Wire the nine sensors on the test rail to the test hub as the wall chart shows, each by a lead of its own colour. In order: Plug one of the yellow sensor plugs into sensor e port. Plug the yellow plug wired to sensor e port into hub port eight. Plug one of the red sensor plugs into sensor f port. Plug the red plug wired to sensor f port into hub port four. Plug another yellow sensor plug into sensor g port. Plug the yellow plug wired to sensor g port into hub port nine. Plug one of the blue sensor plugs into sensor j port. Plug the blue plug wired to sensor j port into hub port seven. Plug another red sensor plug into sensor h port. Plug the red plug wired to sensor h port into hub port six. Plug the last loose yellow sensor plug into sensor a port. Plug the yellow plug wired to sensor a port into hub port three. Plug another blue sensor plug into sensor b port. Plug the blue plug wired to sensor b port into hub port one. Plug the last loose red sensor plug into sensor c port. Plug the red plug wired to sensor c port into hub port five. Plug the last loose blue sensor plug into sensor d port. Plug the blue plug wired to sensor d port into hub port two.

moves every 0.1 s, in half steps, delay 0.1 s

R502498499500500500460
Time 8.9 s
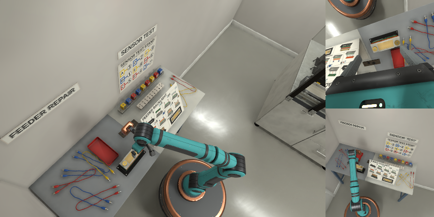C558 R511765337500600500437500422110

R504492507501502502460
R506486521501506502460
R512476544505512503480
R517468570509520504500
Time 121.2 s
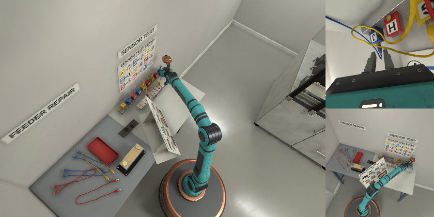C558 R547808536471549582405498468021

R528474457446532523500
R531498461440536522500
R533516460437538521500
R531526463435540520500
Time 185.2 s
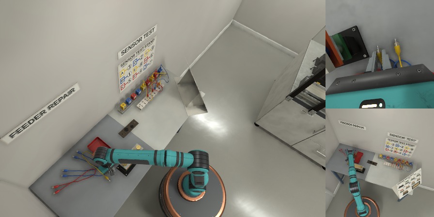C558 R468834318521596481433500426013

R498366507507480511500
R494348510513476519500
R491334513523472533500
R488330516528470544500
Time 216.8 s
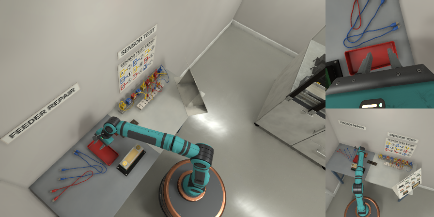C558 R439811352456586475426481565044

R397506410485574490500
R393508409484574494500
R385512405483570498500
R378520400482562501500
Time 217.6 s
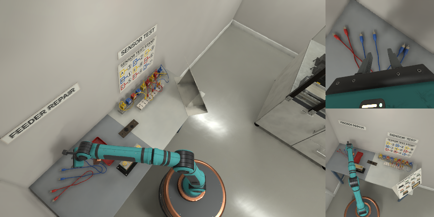C558 R404818325451587491479498598044

R456546468498502499500
R477536483499500498500
R490520492
hold
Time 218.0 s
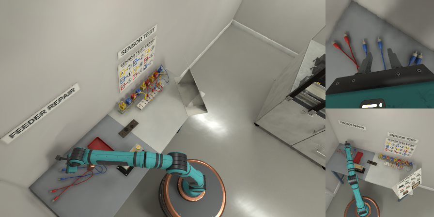C558 R397825320452587491482500598044

hold
R502500499
hold
R502498501
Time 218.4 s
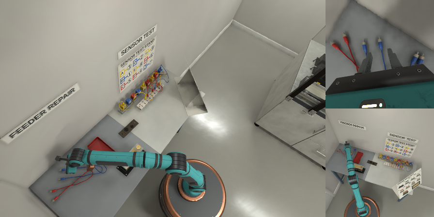C558 R397826319452587491481500598044

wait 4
R503496503
hold
hold
R490508501500500500483
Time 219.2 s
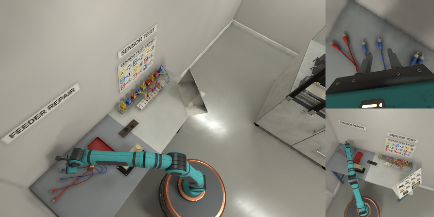C558 R397826320452587491481500598044

R475520500500502500500
R465532499
R462534496
R470532496
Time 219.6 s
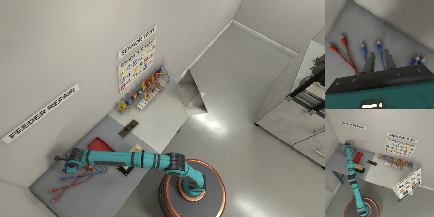C558 R394829320452587491482500598027

R476528496
R487520497
R494514500
R500508500
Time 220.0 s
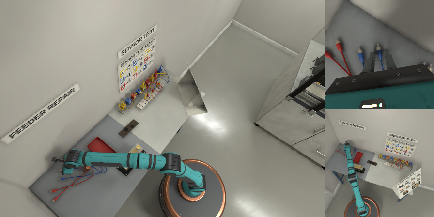C558 R389834319452587492482500598027

R502504499500500500473
hold
hold
hold
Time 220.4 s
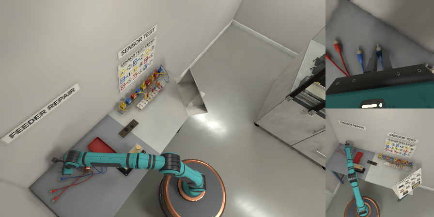C558 R389835319452587492482500598015

R502494499
R502478501499500502500
R506456498502498506500
R515420496507488511500
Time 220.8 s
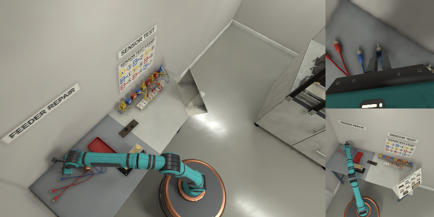C558 R389835319452587492482500598012

R528390488517476516500
R548358479532454520500
R568336469550434524500
R593324460566418524500
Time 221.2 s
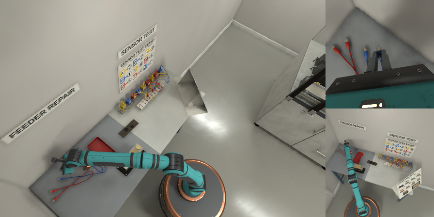C558 R392822318447585492473492596012

R615320457579408524500
R634322458587406522500
R645326463593406521500
R647330469596408518500
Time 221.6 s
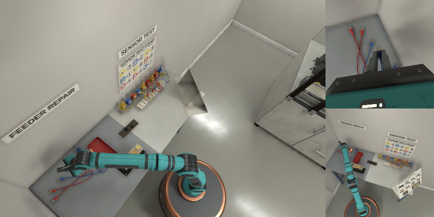C558 R406796312440580497439456565012

R645334476598410517500
R632336483601414514500
R616338492601418514500
R593336500603422514500
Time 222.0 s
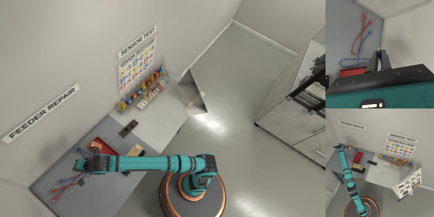C558 R425774308433574504427433510012

R571338510605426513500
R550342518608430510500
R533350524608436508500
R522368527605444505500
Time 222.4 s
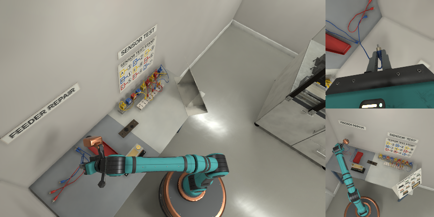C558 R440747308424563514443445439012

R514388529598452501500
R511416524579464500500
R507442517556476499500
R505466511533486499500
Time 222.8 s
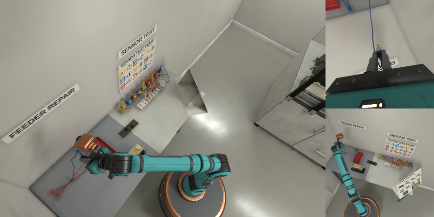C558 R442729312418553522465486407012

R504480507
R503488503508498500500
hold
hold
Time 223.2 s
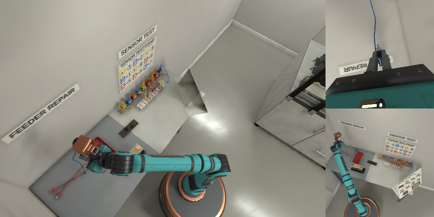C558 R442725313417550525471499404012

hold
hold
R504496501500498500500
hold
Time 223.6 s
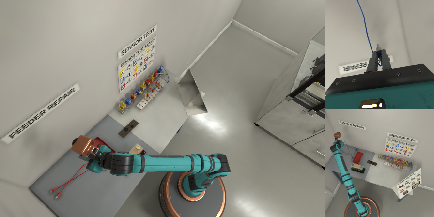C558 R442725313417550526470500404012

hold
hold
hold
hold
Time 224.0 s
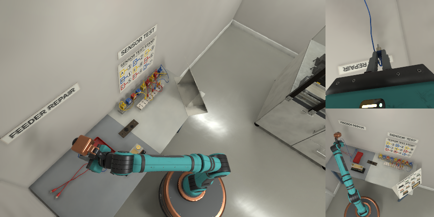C558 R442725313417550525471500404012

hold
hold
hold
hold
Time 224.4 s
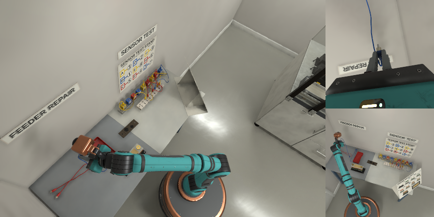C558 R442725313417550525471500404012

hold
hold
hold
hold
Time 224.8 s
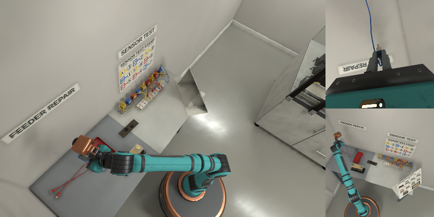C558 R442725313417550525471500404012

R512478505499502504500
R520456513500502508500
R532422525500504515500
R540394535499506521500
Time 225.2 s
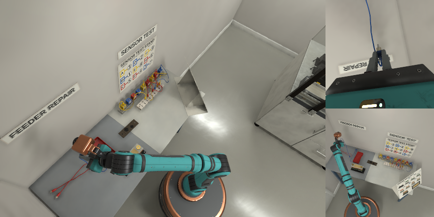C558 R443723314417549525471499404012

R547370545498508530500
R556356553500512537500
R567358563498514540500
R577368572501516541500
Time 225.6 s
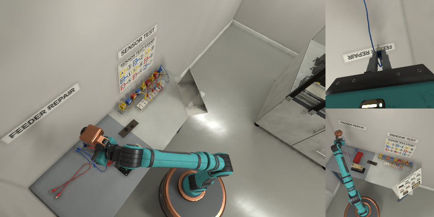C558 R449706319412539528468495405012

R589390584500516537500
R602412595501518535500
R615438604502520531500
R626460615503522526500
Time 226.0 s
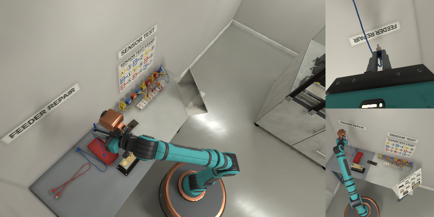C558 R459690329409523534463489408012

R637478625504524522500
R646488633503526520500
R654494641505528519500
R659498646505530519500
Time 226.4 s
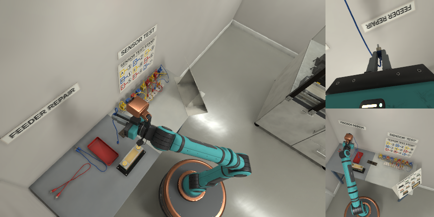C558 R480684349411508545454484413012

R662500647507532519500
R662500649507534519500
R662500649509536516500
R662502649507538517500
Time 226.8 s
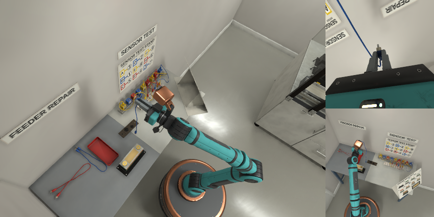C558 R503684371419498558443481420012

R662506647506540515500
R659512644503542512500
R650526636500544506500
R644542627495544503500
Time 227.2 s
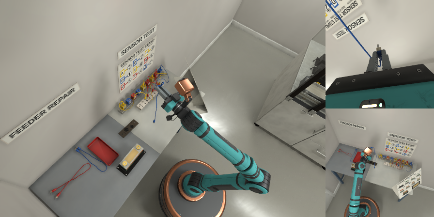C558 R527685393431489572431478431012

R635570617493544498500
R627596609490542492500
R615624597488538487500
R604644586485534483500
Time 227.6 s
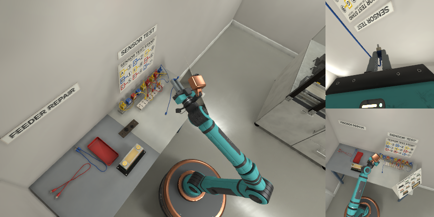C558 R545691409446490584420476445012

R591654575483530484500
R572658566481526482500
R541652559481520482500
R509642556481512482500
